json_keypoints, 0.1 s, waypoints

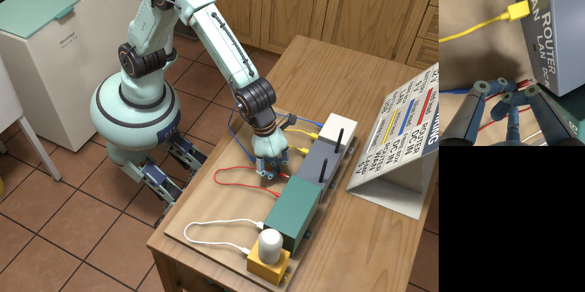R 524 -153 907, 29 2 -96, 63 -75 17, 8, tips 0 0 137, -17 -10 95, -11 11 138. Base. Camera 767 -814 1825, -35 55 -76, 86 51 -3
{"arm": {"points": [489.6, -156.0, 1021.6, 515.6, -142.6, 904.4, 533.3, -163.7, 909.3], "thumb": [0.0, 0.2, 137.2], "index": [-17.5, -10.1, 95.2], "middle": [-11.1, 10.9, 138.0]}, "base": [0.0, 0.0, 0.000]}

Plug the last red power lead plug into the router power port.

{"arm": {"points": [492.2, -155.6, 1022.0, 518.4, -142.3, 904.8, 535.8, -163.0, 909.6], "thumb": [0.0, 11.3, 127.9], "index": [-17.4, -10.0, 95.1], "middle": [-5.3, 0.5, 133.4]}, "base": [-0.8, -0.4, 0.000]}
